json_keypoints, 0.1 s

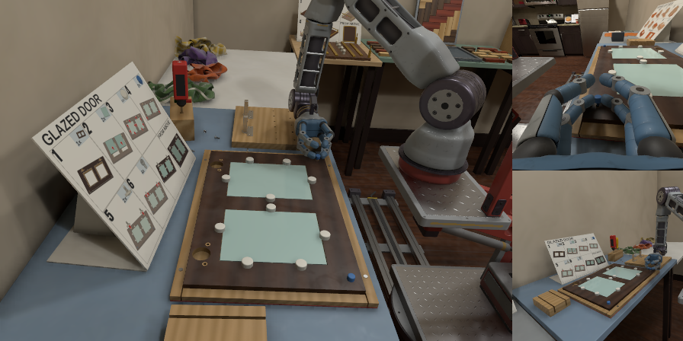R 601 -28 876, -10 98 -17, 100 10 0, 5, tips 18 -11 147, 18 10 147, -18 12 147, -18 -12 147. Base. Camera 800 875 1356, -3 -85 -53, -100 0 5
{"arm": {"points": [612.8, -145.7, 895.5, 588.7, -29.2, 875.5, 613.8, -26.8, 875.5], "thumb": [18.4, -10.7, 146.5], "index": [18.4, 10.5, 146.9], "middle": [-18.4, 11.9, 146.9], "ring": [-18.4, -11.6, 147.1]}, "base": [0.0, 0.0, 0.000]}

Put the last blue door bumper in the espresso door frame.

{"arm": {"points": [612.3, -144.9, 892.6, 588.2, -28.4, 872.5, 613.2, -25.9, 872.5], "thumb": [18.4, -9.9, 146.7], "index": [18.4, 10.5, 147.0], "middle": [-18.4, -5.1, 139.9], "ring": [-18.4, 5.4, 139.2]}, "base": [0.0, 0.1, 0.000]}
